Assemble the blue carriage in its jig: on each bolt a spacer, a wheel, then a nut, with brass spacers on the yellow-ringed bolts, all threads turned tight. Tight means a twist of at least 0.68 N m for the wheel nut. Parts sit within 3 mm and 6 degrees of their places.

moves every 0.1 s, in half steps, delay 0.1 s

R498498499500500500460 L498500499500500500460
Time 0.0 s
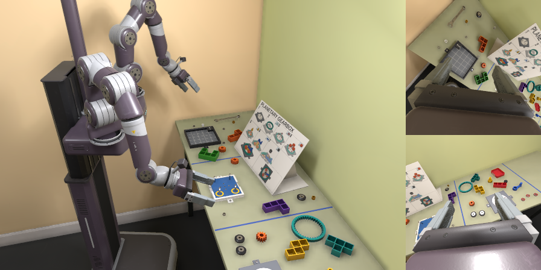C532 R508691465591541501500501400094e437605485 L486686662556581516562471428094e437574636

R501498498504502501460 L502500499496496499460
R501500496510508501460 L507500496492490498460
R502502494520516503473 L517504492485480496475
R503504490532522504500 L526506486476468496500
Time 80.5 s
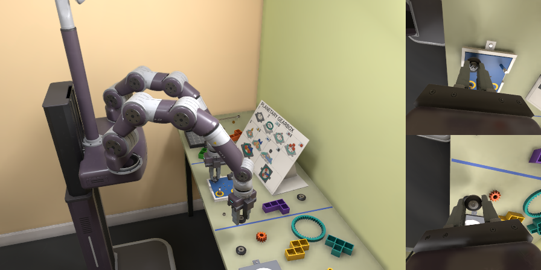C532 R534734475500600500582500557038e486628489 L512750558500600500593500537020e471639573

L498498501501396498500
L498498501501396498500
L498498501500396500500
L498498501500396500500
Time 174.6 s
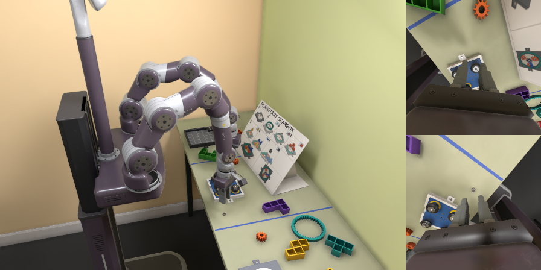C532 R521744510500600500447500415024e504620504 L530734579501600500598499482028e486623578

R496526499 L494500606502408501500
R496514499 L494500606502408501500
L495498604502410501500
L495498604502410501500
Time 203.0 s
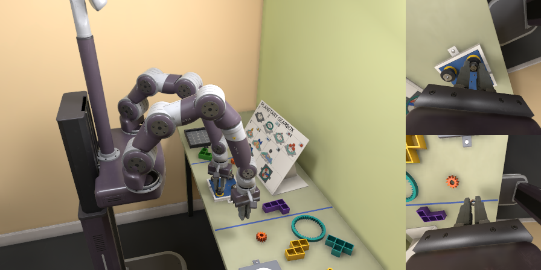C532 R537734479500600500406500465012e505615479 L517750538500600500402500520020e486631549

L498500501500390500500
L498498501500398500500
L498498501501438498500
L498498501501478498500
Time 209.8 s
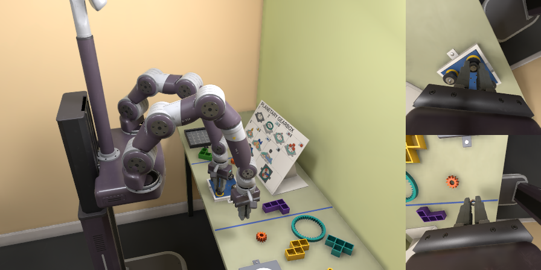C532 R537734479500600500406500465012e505615479 L517750538500600500414500552020e486632549

hold
hold
hold
L498498501500506500500
L498498501500542500500
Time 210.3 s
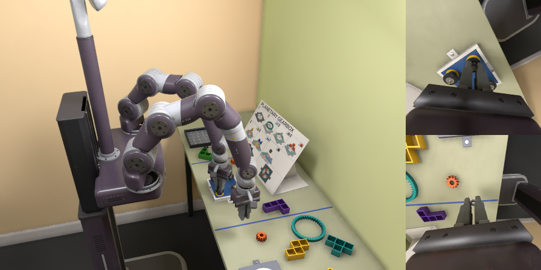C532 R537734479500600500406500465012e505615479 L517750538500600500415500553012e486632549

L498498501498582499500
L498498501498598499500
L498498501500600500500
L498500501500602500500
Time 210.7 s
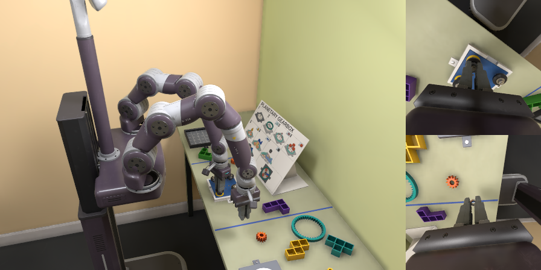C532 R537734479500600500406500465012e505615479 L517750538500600500459500591012e486631549

L498498501499602502500
L498498501499602502500
L498498501498602501500
L498498501498602499500
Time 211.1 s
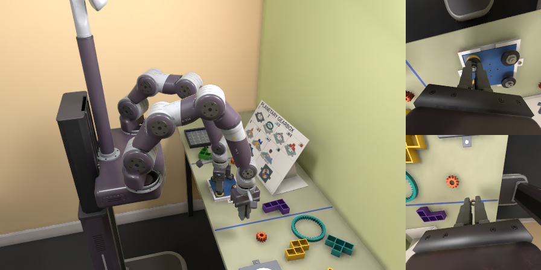C532 R537734479500600500406500465012e505615479 L517750538500600500535500594012e486631549

L498498501500602500500
L498500501500602500500
L498498501500602500500
L498498501499602502500
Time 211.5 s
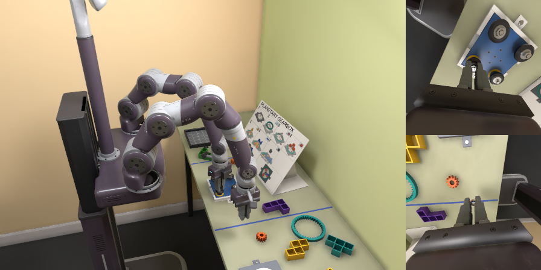C532 R537734479500600500406500465012e505615479 L517750538500600500590500543012e486631549

L498498501499602502500
L498500501498602501500
L498500501498602501500
L498500501500602500500
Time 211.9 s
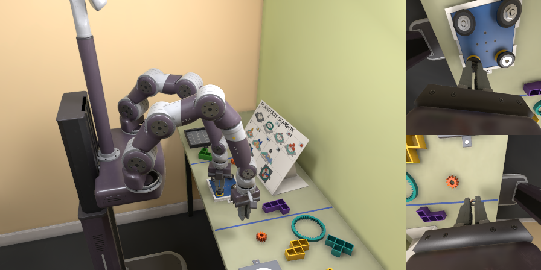C532 R537734479500600500406500465012e505615479 L517751538500600500595500468012e487632549

L498500501500596500500
L498498501500560500500
L498498501500522500500
hold
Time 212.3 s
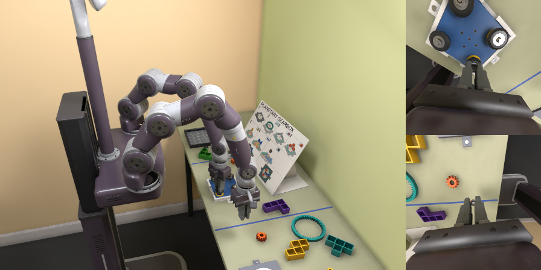C532 R537734479500600500406500465012e505615479 L517751538500600500564500423012e486632549

hold
L499498502500502500510
L499498502500502500509
hold
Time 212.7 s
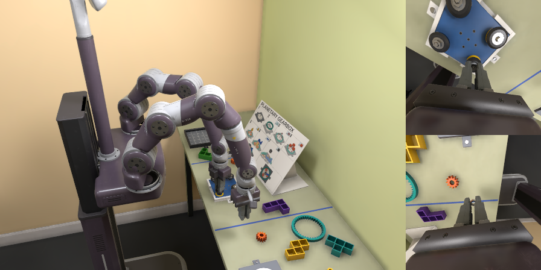C532 R537734479500600500406500465012e505615479 L517751538500600500564500423022e487632549

hold
hold
L498490501
L498478501
L497460503
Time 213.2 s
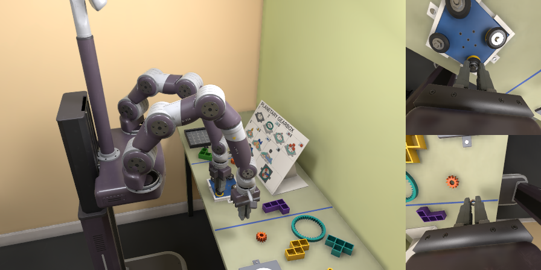C532 R537734479500600500406500465012e505615479 L517749538500600500563500423021e486630550

L498446508500496500509
L498444522500484500500
L497452543500472500500
L497468565500456500500
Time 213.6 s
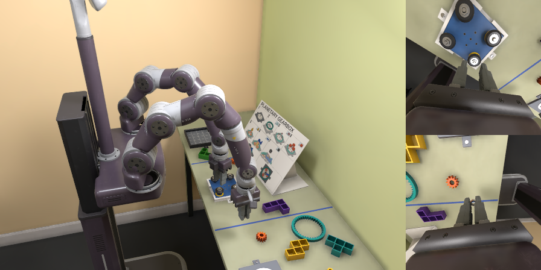C532 R537734479500600500406500465012e505615479 L517738541500600500569500428030e482621554

L494482583500442500500
L495492596502432501500
L495498602502428501500
L495500604502426501500
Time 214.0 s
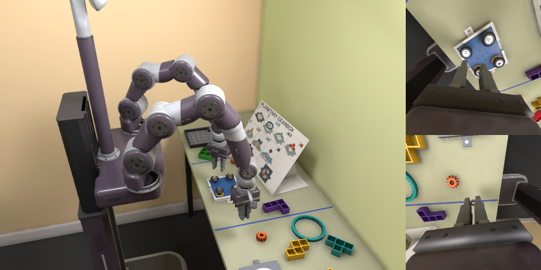C532 R537734479500600500406500465012e505615479 L517735560500600500594500465030e482617567

L494500606502426501500
L494500606502426501500
L495500604502424501500
L495500604502424501500
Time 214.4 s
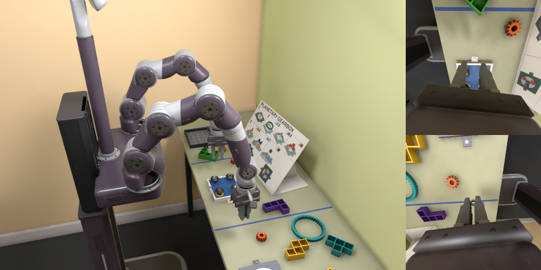C532 R537734479500600500406500465012e505615479 L516735583500600499598500520030e481617581

L495500604502426501500
L497500605502428501500
L497500605502428501500
L497500605502428501500
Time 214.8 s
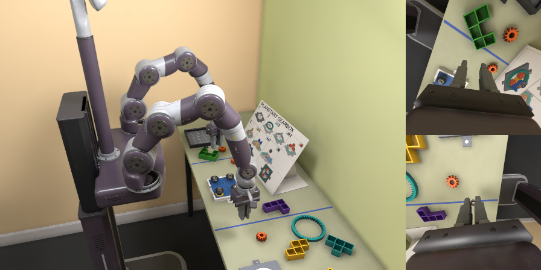C532 R537734479500600500406500465012e505615479 L516735605500600499573501569030e480619595

L497500605502430501500
L497500605504432499500
L495500604504434501500
L497498605502434501500
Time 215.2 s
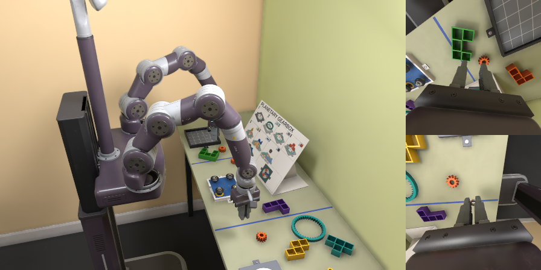C532 R537734479500600500406500465012e505615479 L515735628500600499529501596030e478624607

L497500603502436501500
L496500592502444501500
L498500578502452499500
L499500558502466499500
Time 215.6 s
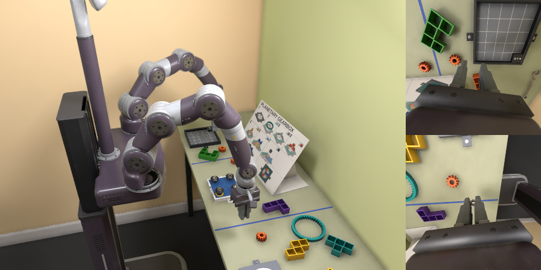C532 R537734479500600500406500465012e505615479 L515735649500600499484501599030e476630618

L499500535502480501500
L498498516502490501500
L499498504
hold
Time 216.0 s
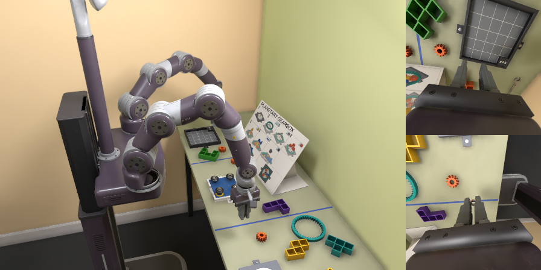C532 R537734479500600500406500465012e505615479 L515735656500600500471500596030e476632620

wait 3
L499498498
hold
hold
L499498498
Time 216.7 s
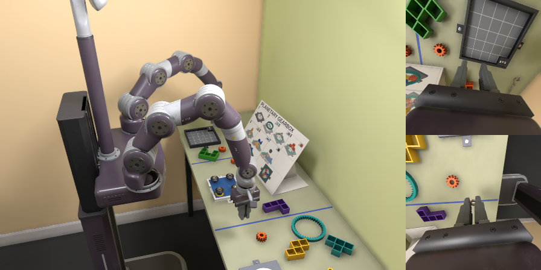C532 R537734479500600500406500465012e505615479 L515735656500600500471500596030e476632620

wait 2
B501503500
B505512500
B511524500
B516536500
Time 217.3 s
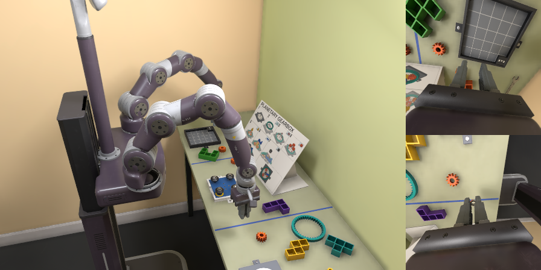C532 R538734483500600501406501465012e506615485 L516734660500600501471499596030e477632626

B520545500
B523552500
B524556500
L499496498 B524556500
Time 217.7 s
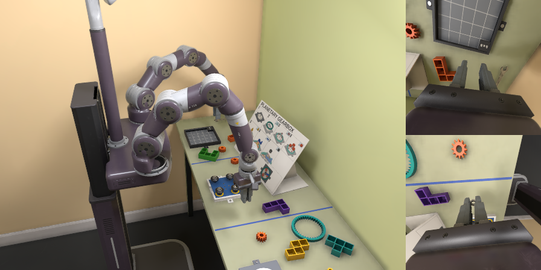C532 R542734508500600500406500465012e511615508 L520735685500600500471500596030e482632649

B523553500
B521547500
B517539500
B512528500
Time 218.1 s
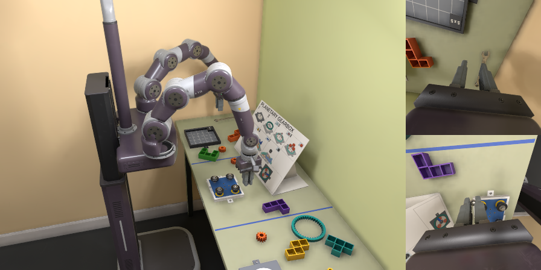C532 R546734531500600500406500465012e515615531 L524736708500600500471500596030e486632671

B507516500
hold
hold
hold
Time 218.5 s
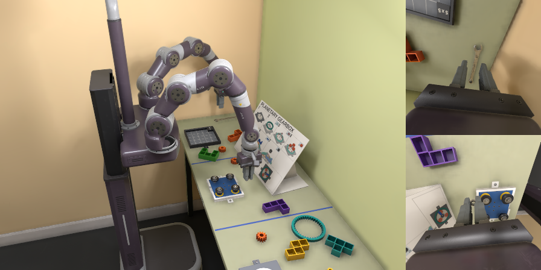C532 R547734535500600500406500465012e515615535 L525735711500600500471500596030e486632676

hold
hold
hold
hold
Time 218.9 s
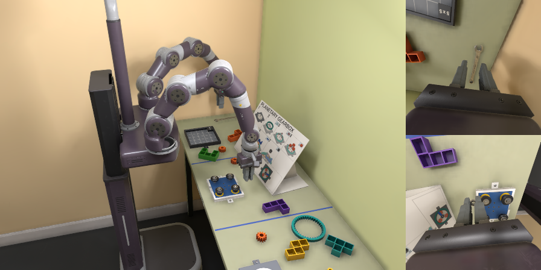C532 R547734535500600500406500465012e515615535 L525735711500600500471500596030e486632676

hold
R494498500500490500500 L505496503
R489498503500478500500 L515498512
R483500510500460500500 L521506520
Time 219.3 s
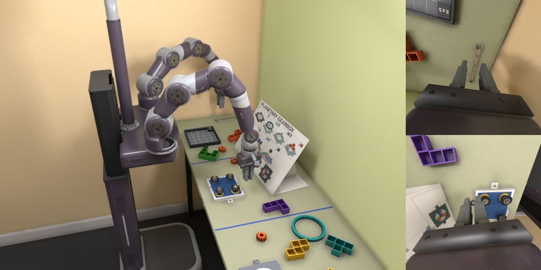C532 R546734535500600500410500457012e515614535 L527735712500600500471500596030e487634676

R477500515500442500500 L523518521
R471498517500428500500 L518530517
R464500519502420501500 L513540512
R466504518502420501500 L505542505
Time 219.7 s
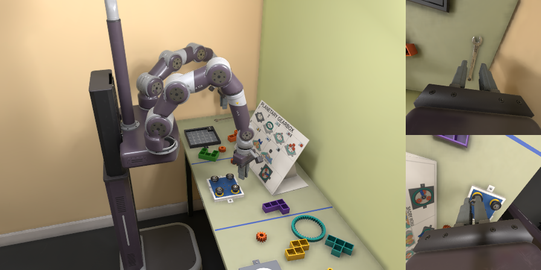C532 R540734539500600500443500418012e513613538 L531742717500600500471500596030e490643679

R471510515502426501500 L500538500
R476524512500442500500 L499524498
R483536508500462500500 L499512498
R491542504502480501500
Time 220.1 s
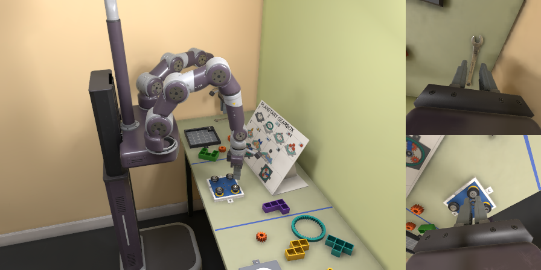C532 R535740542500600500483500401012e514616541 L531748717500600500471500596030e491648680

R496538499
R497526497
R498512499498500499500 L498498499
R498504499 L498498499
